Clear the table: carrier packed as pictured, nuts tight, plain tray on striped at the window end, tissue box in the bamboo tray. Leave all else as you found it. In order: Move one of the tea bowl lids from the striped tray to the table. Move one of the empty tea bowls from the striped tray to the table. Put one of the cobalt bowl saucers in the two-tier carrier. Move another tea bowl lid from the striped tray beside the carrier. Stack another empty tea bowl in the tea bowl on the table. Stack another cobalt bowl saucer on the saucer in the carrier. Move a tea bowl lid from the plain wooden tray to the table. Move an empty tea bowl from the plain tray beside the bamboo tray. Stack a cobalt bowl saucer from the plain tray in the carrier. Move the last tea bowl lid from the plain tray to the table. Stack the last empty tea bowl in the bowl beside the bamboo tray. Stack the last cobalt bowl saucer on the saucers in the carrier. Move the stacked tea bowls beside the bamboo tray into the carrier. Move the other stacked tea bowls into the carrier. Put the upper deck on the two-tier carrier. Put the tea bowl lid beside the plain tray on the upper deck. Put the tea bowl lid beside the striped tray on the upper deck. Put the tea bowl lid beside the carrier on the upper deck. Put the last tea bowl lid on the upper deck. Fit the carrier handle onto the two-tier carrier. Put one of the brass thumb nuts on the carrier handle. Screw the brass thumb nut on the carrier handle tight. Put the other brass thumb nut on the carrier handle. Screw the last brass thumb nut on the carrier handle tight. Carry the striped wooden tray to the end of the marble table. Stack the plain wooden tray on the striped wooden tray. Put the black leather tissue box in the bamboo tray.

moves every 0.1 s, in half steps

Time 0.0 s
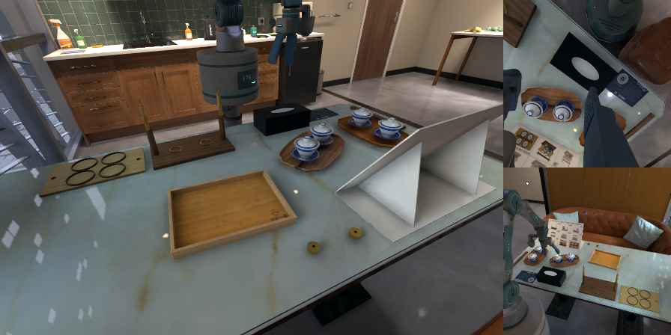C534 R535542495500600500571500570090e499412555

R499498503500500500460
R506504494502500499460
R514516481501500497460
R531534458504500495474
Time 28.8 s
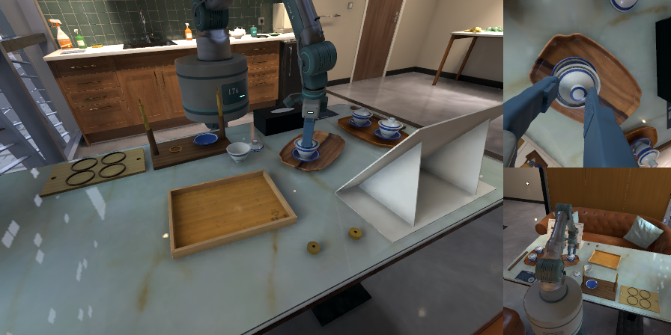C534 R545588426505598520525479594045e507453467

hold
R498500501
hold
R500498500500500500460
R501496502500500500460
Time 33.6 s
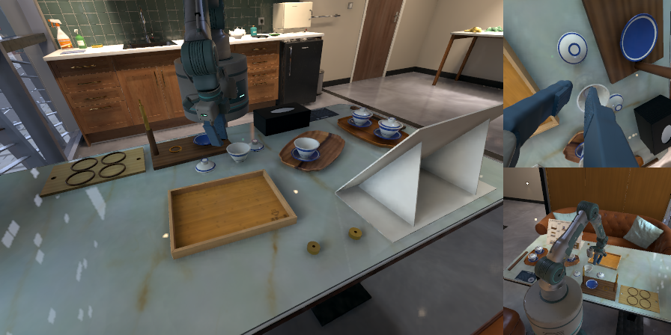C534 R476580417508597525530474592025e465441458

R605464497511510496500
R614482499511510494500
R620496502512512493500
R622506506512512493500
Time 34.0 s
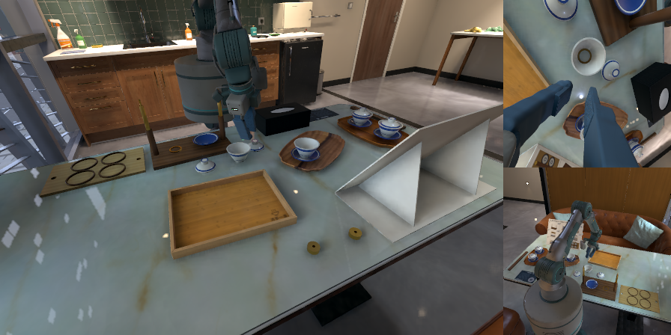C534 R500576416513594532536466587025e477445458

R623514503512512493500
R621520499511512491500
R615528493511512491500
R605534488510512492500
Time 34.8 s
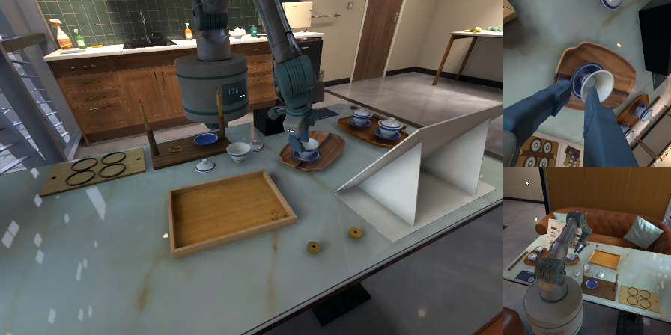C534 R539585413523587542544451576025e495467454

hold
hold
R503514510
R507530517
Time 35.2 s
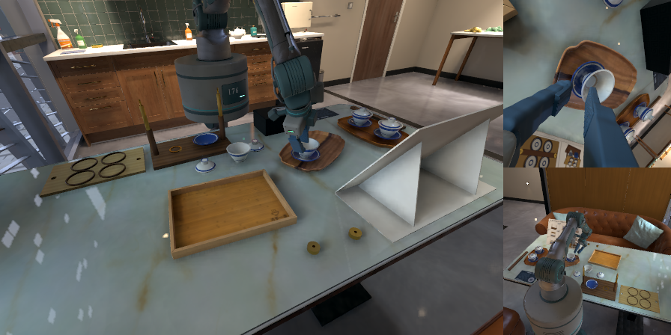C534 R539586413524587542544452576025e495468454

R509540520
R507540517497502499500
R504530511
R502518508
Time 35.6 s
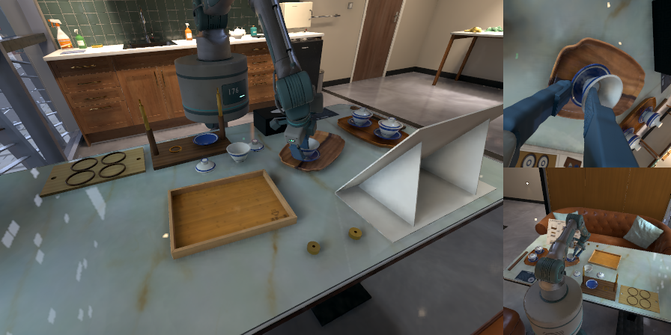C534 R541595416525588541544452576025e497472453

R500506504500500500500
hold
hold
R501496502500500500475
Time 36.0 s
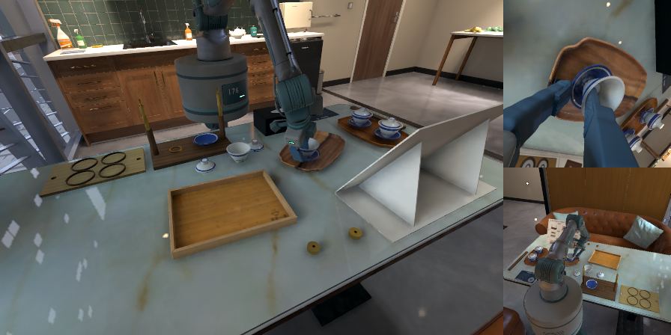C534 R541596417525588541544452576025e497473453

hold
hold
hold
hold
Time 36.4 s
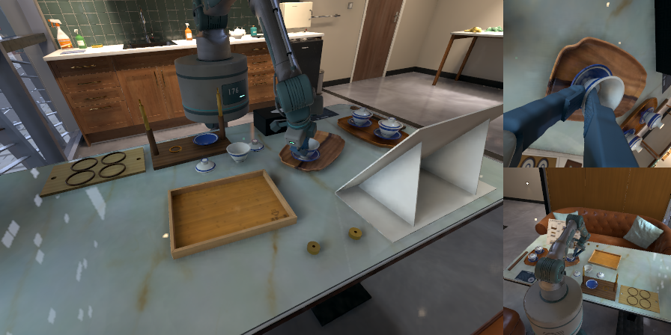C534 R541596417525588542544452576005e497473453

hold
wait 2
R499486503
R497474504
R490456503
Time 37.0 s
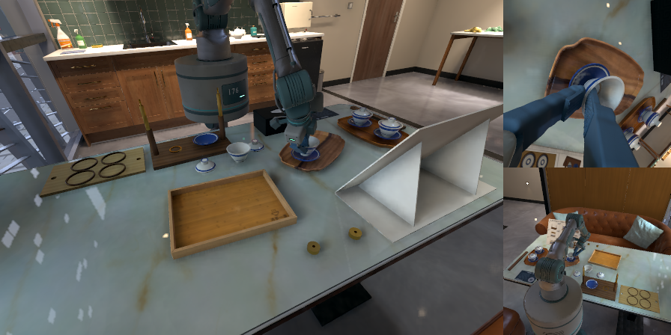C534 R540592417525588541544452576005e497471453

R478448505
R447454504498500501500
R414468506496500502500
R392478507495500503500
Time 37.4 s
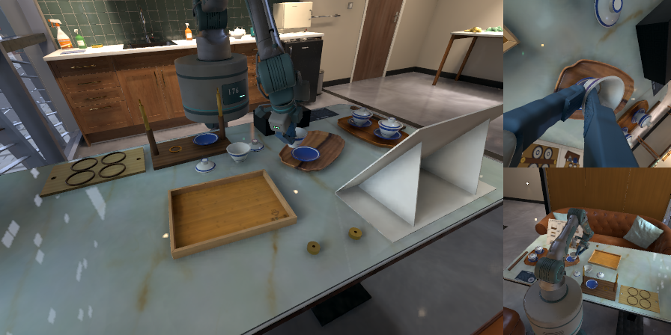C534 R527584417524589539545454577005e490460455

R381482509
R379484508496498505500
R379484508496498505500
R380488507494500506500
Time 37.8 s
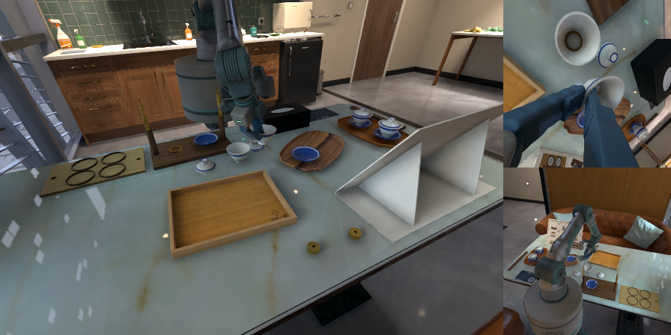C534 R501581419523590536545457578005e476450455

R385492507494500506500
R405494507
R434496505497500504500
R468498504
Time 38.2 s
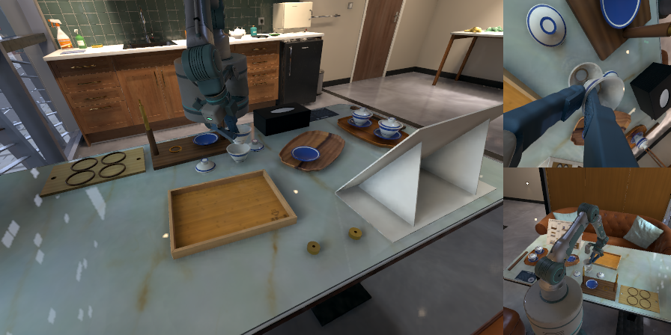C534 R483581420521592533547461579005e465446456

R492498502
hold
hold
R498514501498498501500
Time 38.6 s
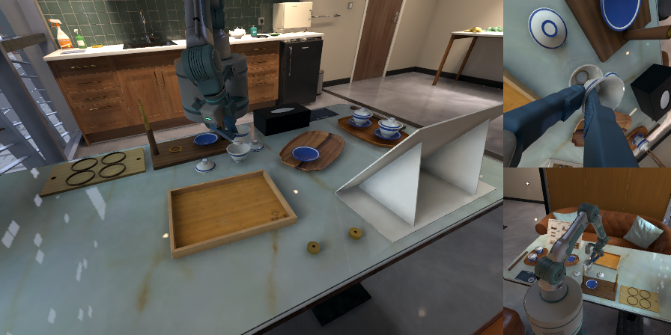C534 R483581420520592533547461580005e465446456

R498532501
R498540501498498501500
R498536501
R499530503498500501500
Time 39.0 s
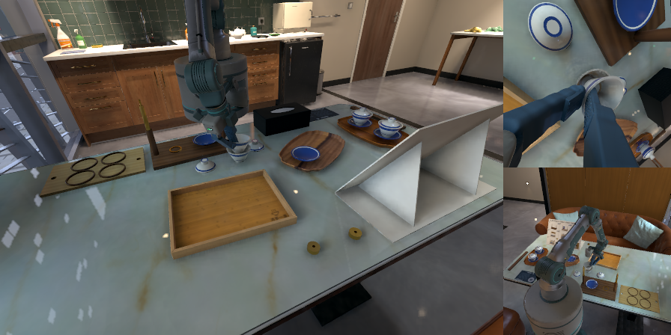C534 R482590419519593533546462580005e465451453

R499526503
R501518502
R499512503500500500510
R499504503
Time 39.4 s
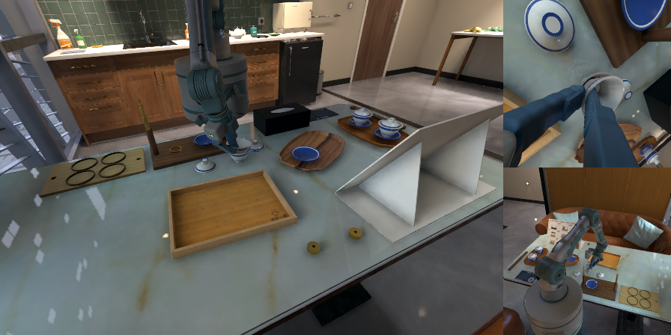C534 R482594419519593533546462580010e465455451

hold
hold
hold
hold
R499484498
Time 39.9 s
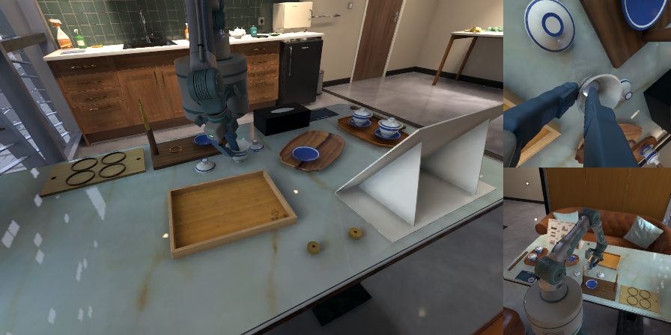C534 R482594419519593533546462580016e465455451

R497468495
R494448489
R500436491500504500505
R535448497504522498500
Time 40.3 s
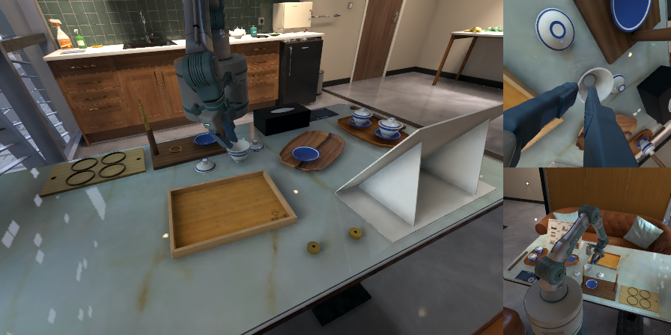C534 R482583417520593532549462579016e464449454

R577470508507542496500
R610496512510552492500
R623514516509556491500
R626526517506556490500
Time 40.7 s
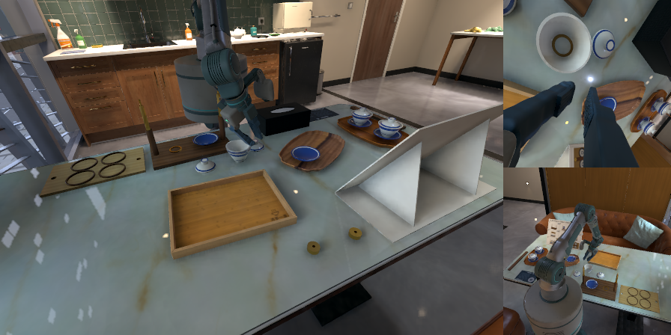C534 R506584419536589527572455553021e472448456

R625528515505554488500
R622528515503554489500
R615528514503552489500
R589522512501540490500
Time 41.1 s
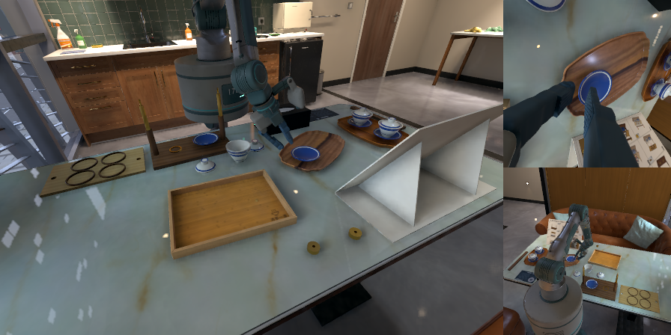C534 R531590421549586514583449522021e484451457

R557514507499526494500
R527504503
R509500504499504498500
R501498502
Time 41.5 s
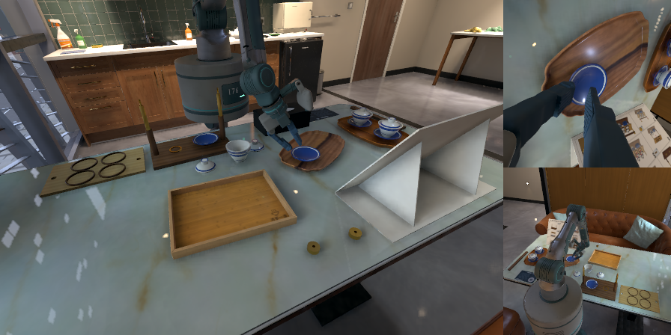C534 R537592422552585509584447515021e488452458

hold
R501500502
R501510502
R502522504
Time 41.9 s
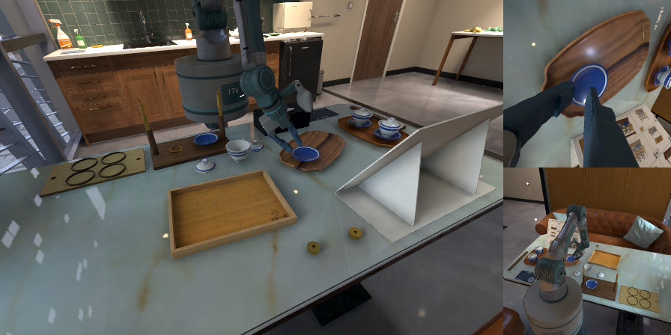C534 R537593421552585509584447515021e488453457

R502534504
R503538501499502498500
R503532501
R502522504
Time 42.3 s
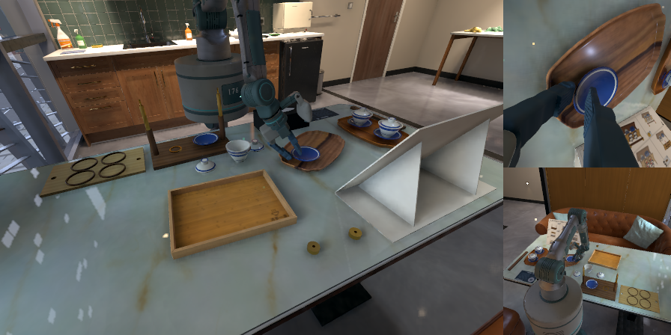C534 R537601421553585509583447514021e489460454

R502514504
R501506502
R499502503
hold
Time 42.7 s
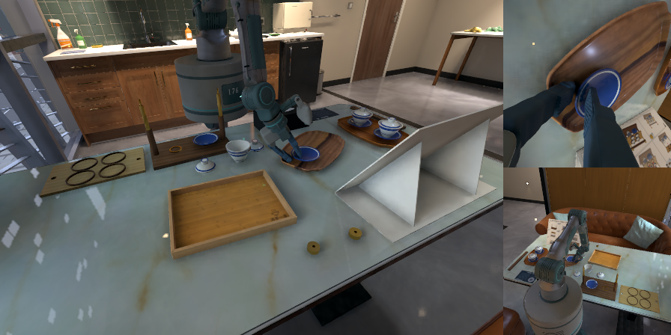C534 R538603421553585509583447514021e490462454

R499498503500500500479
hold
hold
hold
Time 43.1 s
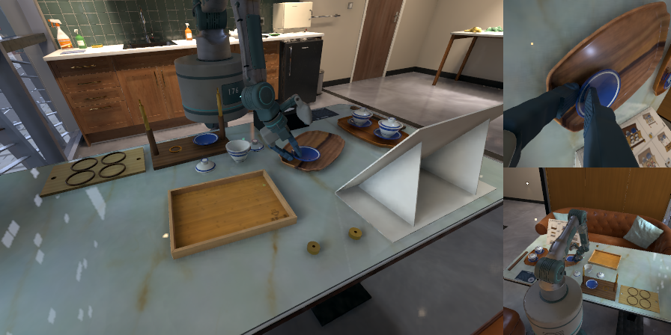C534 R538602421553584509583446515014e489462454

hold
hold
hold
hold
R499496503
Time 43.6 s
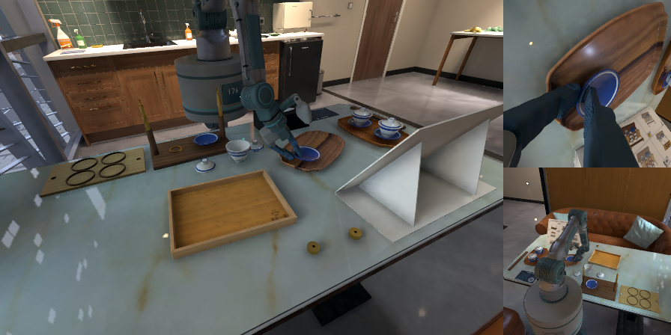C534 R538602421554584509582445515013e489462453

R499486503
R497472504
R496460505498500501500
R492444502502498495500
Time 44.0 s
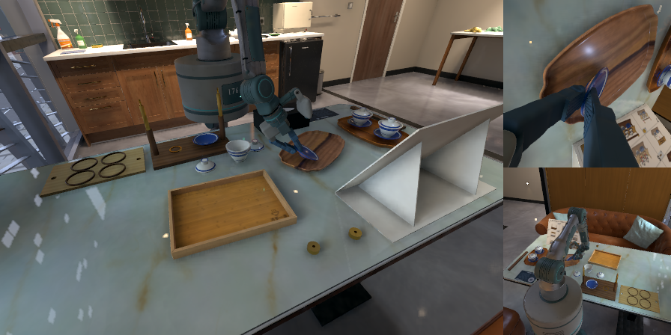C534 R538596421554583509582445514004e488457455

R482434501502494487500
R446434498504486486500
R409444497503476489500
R385456502504470491500
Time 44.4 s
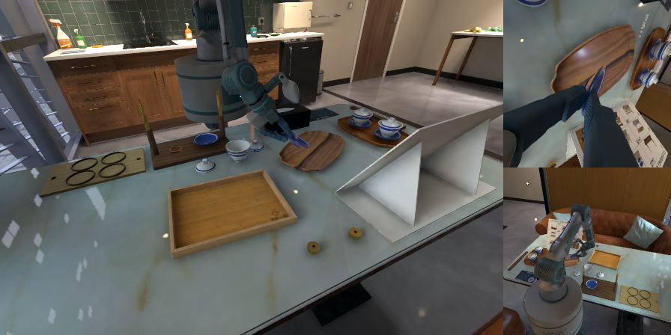C534 R527584421560578516575438521004e477450455

R376466511504466491500
R374474524505464493500
R373478536503462494500
R374480540505462493500
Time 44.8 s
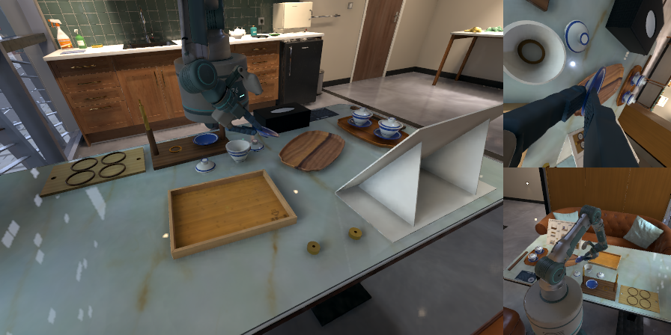C534 R500578425559574533564433538004e460449454

R373480538506462494500
R371482539507462496500
R372482541507462496500
R372484541506462494500
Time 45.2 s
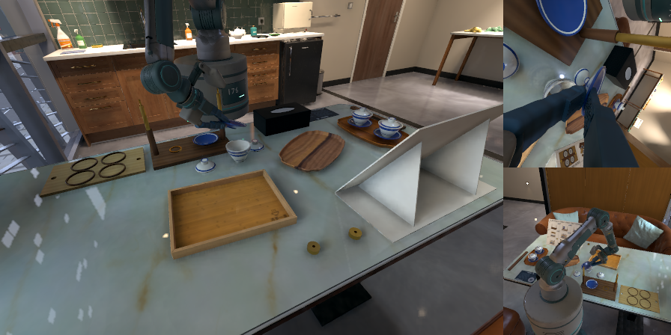C534 R473575433551570550549428550004e446450453

R377490543509464495500
R400518551508470498500
R426546557506476499500
R456554552502484499500
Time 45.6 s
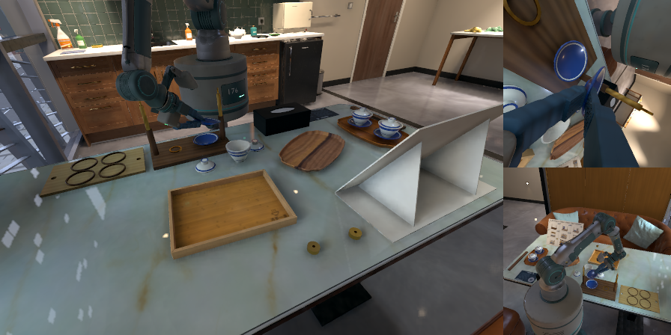C534 R451578443541565564535424555004e436456452

R478544539500492500500
R492524523501496502500
hold
R499498503
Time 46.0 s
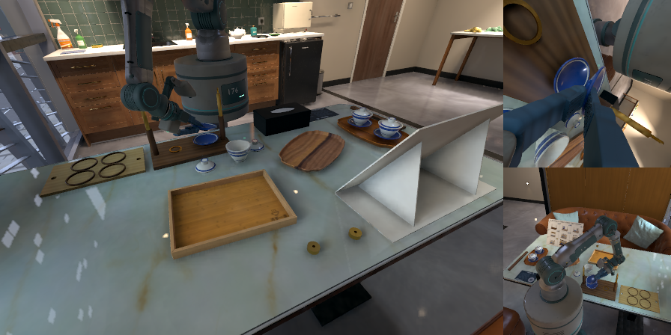C534 R448585448539565565533424556004e434459451

hold
R499500503
R500514500502500499500
R499528498
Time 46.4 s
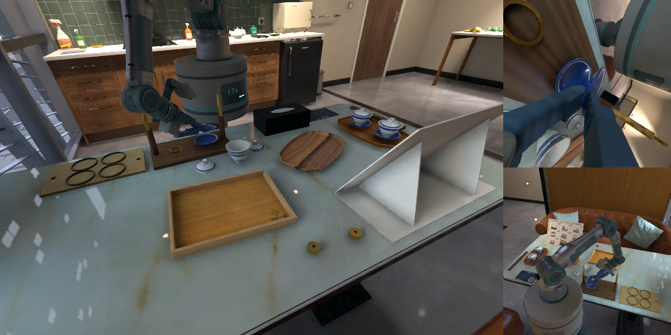C534 R448587448539564566532424556004e434461450

R499536498504500498500
R499536498
R500526500
R498514501499500503510
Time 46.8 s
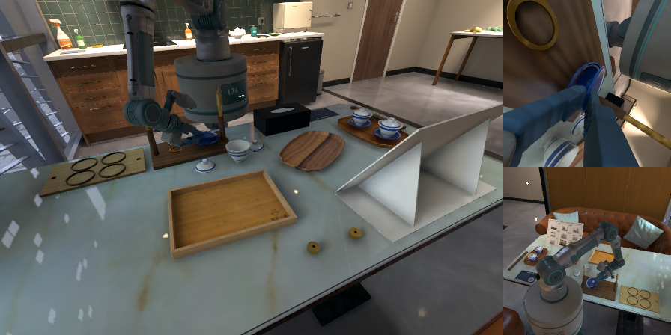C534 R448594447539563567532422554004e434469448

R499504503501500502507
R501500502500500500500
R501498502
hold
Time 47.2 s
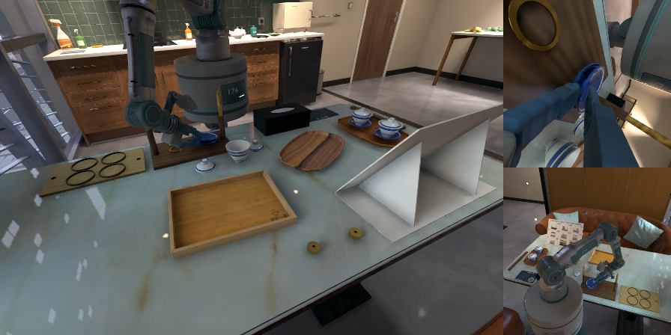C534 R448595447539563567532422554013e434470448

R497498499
R495498496
R491498489
R490500485
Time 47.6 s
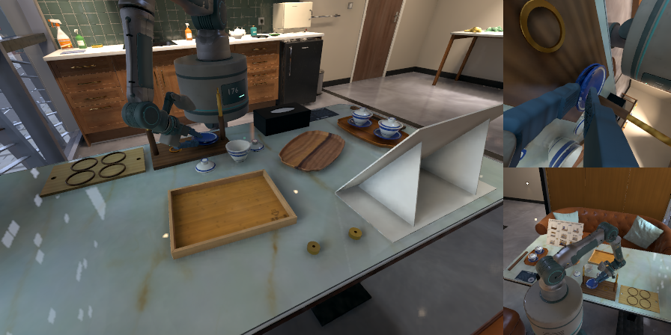C534 R447595445539563567532423554013e433471447

R491500489
R496500493
hold
hold
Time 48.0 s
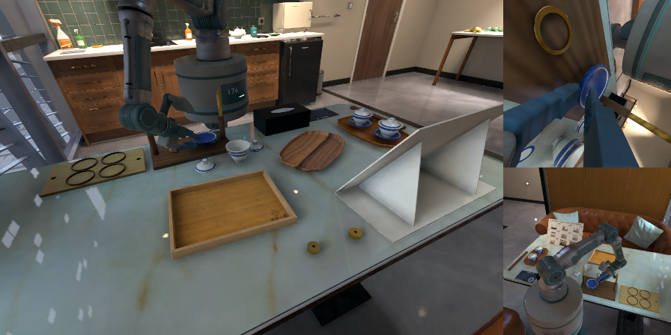C534 R446595443539563567532422554013e433472447

R500496504
R501498506
R503498510
R507498512
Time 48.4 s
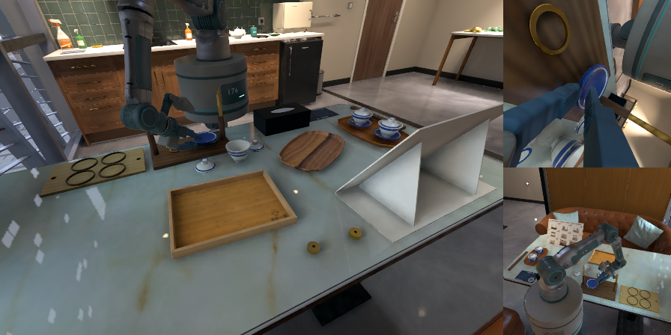C534 R446595445539563567532423554013e433472447

R507498512
R503498510
R501498506
hold
hold
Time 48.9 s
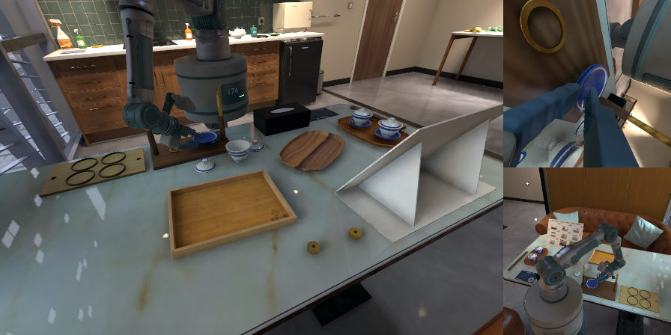C534 R447595446539563567532423554013e433471447

hold
R494486489
R488472479
R491458475498498501500
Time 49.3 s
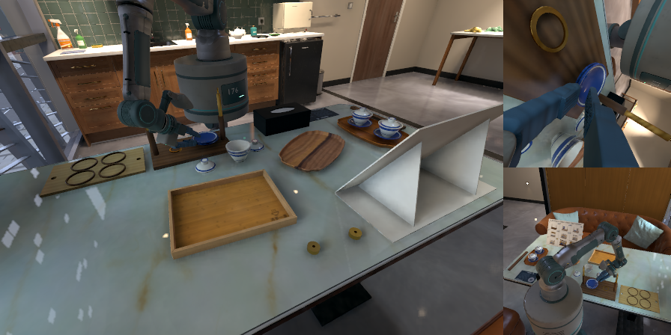C534 R445592443539563567532423555013e433470448

R503450480496496502532
R537452498495492503500
R574462518491488505500
R603470532487484505500
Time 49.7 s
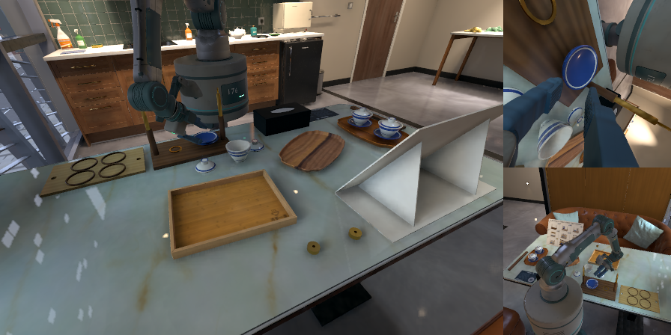C534 R456583443532568566530427561045e441460450

R613472538485482506500
R614474540485482506500
R614476540486482503500
R615482539486482503500
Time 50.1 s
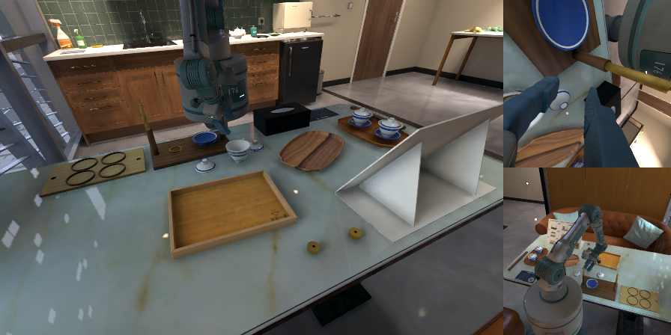C534 R481578451520576562524435572045e462446455

R616486541488484502500
R618490540488484502500
R618492540487486501500
R618496540487486501500
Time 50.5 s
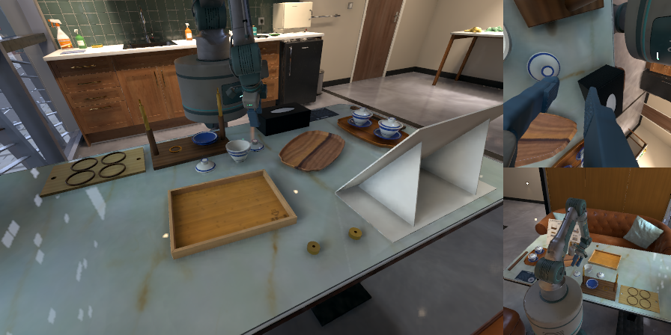C534 R506577459510582556516443581045e482440463

R618498540487486501500
R620498539488486500500
R622498538488486500500
R622498538488486500500
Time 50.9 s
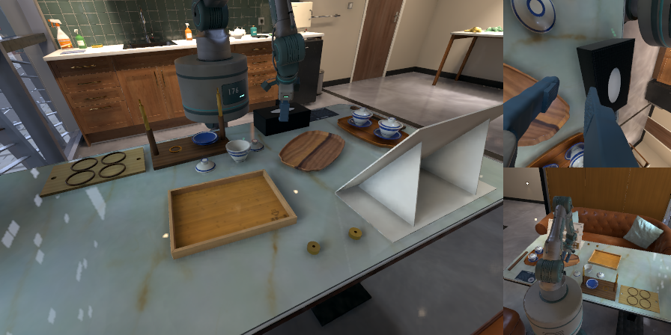C534 R532577466503587549507451587045e501438474

R621500541487486498500
R620500539487486498500
R622500538487486498500
R622500538487486498500
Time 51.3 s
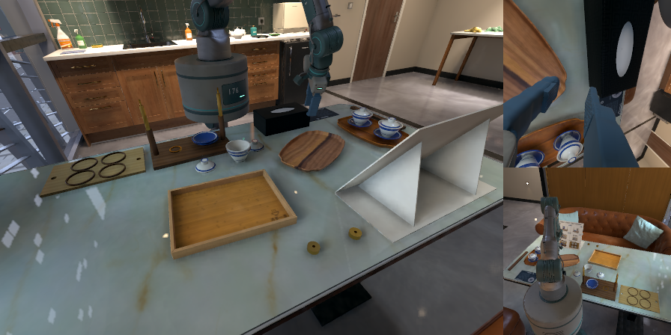C534 R558577475498592540497460591045e517440485

R622498538486486496500
R621498536486486496500
R619500537486486496500
R621500536488486495500
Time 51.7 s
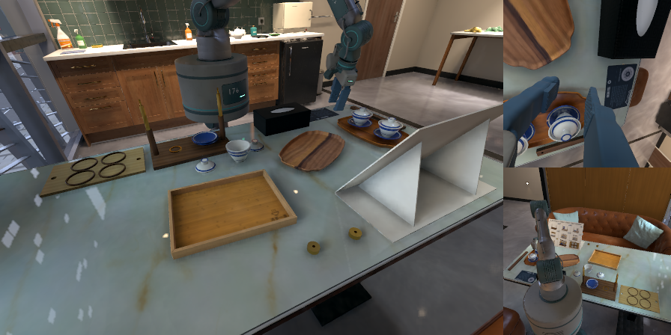C534 R584577482495595531487469594045e530445496

R619498537488486495500
R618498535488486495500
R611498535488488495500
R585500526491490496500
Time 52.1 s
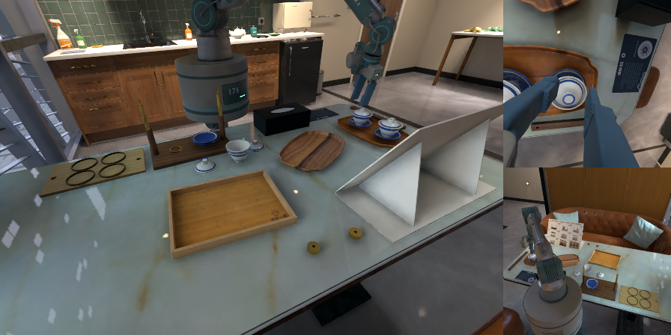C534 R609577490494597522477478595045e541456506

R555498517494494497500
R526496506
hold
hold
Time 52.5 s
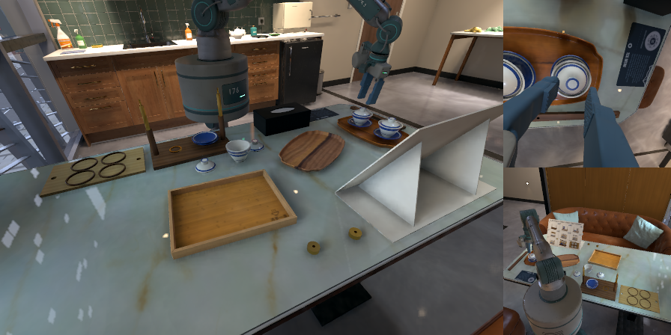C534 R615577491495598520475479595045e544460508

hold
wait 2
R496498497
R495496498500498500500
R495496498
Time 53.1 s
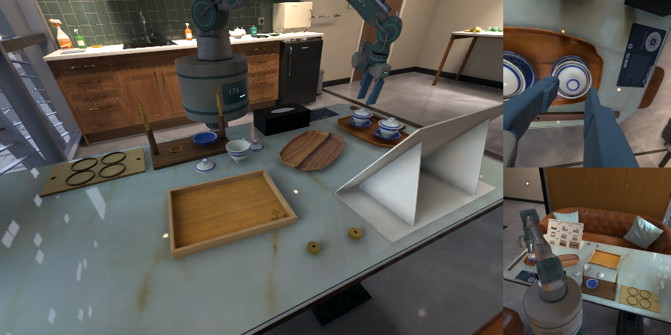C534 R614577491495598520474479594045e544460508

hold
hold
R499516498
R502532495500502500500
R502542495
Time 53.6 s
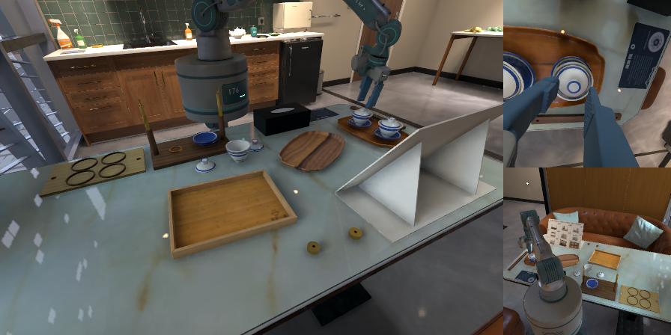C534 R615581490494598520475479594045e545464507

R502538495
R498530496
R500516496
hold
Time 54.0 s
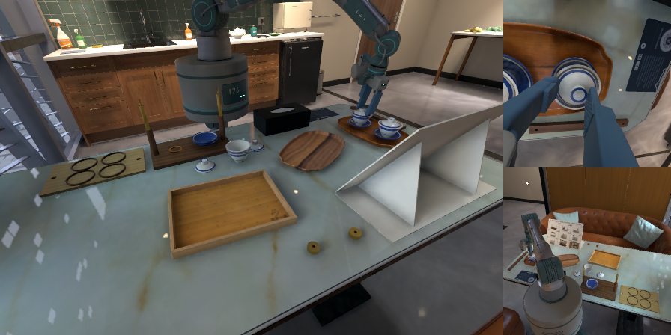C534 R615588489494598520475479595045e547469506

R497498499
R496498500499500498460
R497498499500500500460
R498496501500500500460
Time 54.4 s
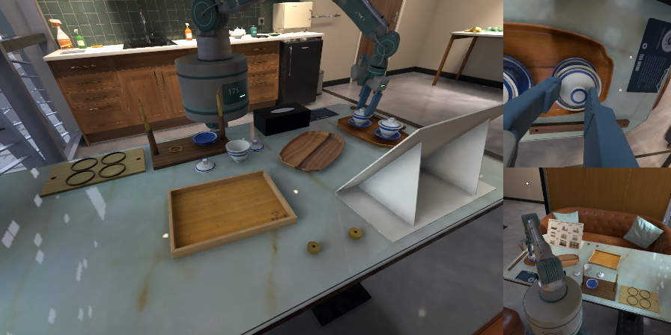C534 R615588489495598520475479595033e547469506

R498496501500500500467
hold
hold
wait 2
R497482499
